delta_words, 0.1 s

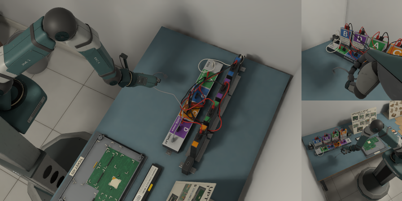R -89 1308 754, 17 86 47, 94 0 -33, 0, tips 16 36 106, 20 49 108, 6 45 63. Base. Camera 1431, -7 89 45, 100 7 0

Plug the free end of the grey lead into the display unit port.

R left 10 down 17 near 13 cw 1t502510495i502491493m500500500 B500500500
